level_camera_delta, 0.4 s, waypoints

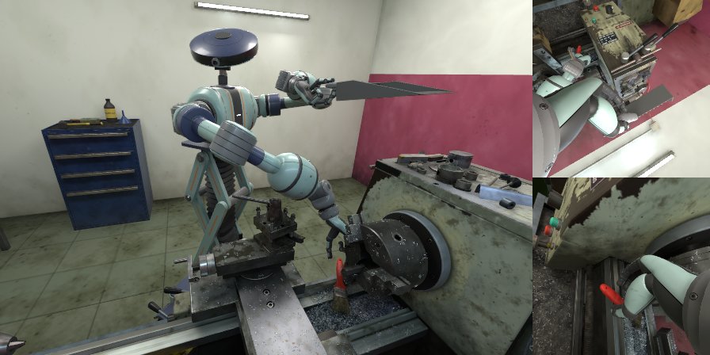R 247 522 610, -15 95 -28, 95 6 -30, 40, tips 15 19 124, 24 74 125, 7 75 125, -10 40 66. L 221 26 861, 58 -44 -69, -27 -90 35, 19, tips 14 -31 124, 23 -64 125, 6 -65 125, -10 -43 55. Camera 578, 1 39 92, 100 -3 0

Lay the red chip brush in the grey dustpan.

R501506501496503507489t500510499i500497500m499496500r500501498 L500498501499500499485t504463482i498515495m499518492r500501501
